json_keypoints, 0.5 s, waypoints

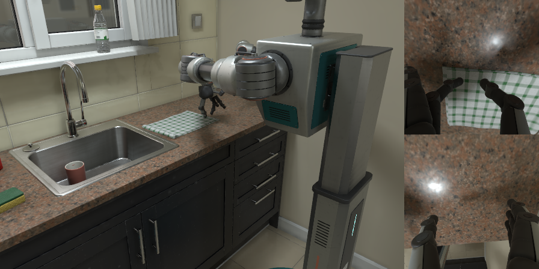R 635 -434 281, 0 -4 -100, 1 -100 4, 126, tips 0 -75 145, 23 74 147, 0 74 147, -23 74 147. L 613 -128 229, -1 -3 -100, -4 100 -3, 31, tips 0 25 145, 23 -100 132, 0 -24 146, -23 -100 132. Base. Camera -422 964 750, 65 -65 -39, -71 -70 -2
{"right": {"points": [635.0, -429.7, 401.3, 633.9, -361.2, 278.7, 635.8, -507.2, 284.1], "thumb": [0.0, -75.2, 145.1], "index": [23.0, 73.7, 146.7], "middle": [0.0, 73.7, 146.6], "ring": [-23.0, 74.0, 146.8]}, "left": {"points": [614.0, -123.6, 348.6, 612.1, -102.1, 227.8, 614.0, -152.9, 229.5], "thumb": [0.0, 25.0, 145.2], "index": [23.0, -99.9, 131.6], "middle": [0.0, -23.6, 146.4], "ring": [-23.0, -99.9, 131.6]}, "base": [0.0, 0.0, 0.000]}

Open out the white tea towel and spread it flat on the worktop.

{"right": {"points": [632.3, -445.4, 401.5, 631.6, -376.6, 279.0, 632.6, -522.6, 284.1], "thumb": [0.0, -75.3, 145.0], "index": [23.0, 73.6, 146.8], "middle": [0.0, 74.1, 146.5], "ring": [-23.0, 73.9, 146.8]}, "left": {"points": [618.2, -153.0, 341.3, 617.7, -131.8, 220.5, 619.6, -182.6, 222.3], "thumb": [0.0, 24.9, 145.2], "index": [23.0, -104.0, 127.5], "middle": [0.0, -23.1, 146.7], "ring": [-23.0, -104.0, 127.4]}, "base": [0.0, -0.1, 0.000]}
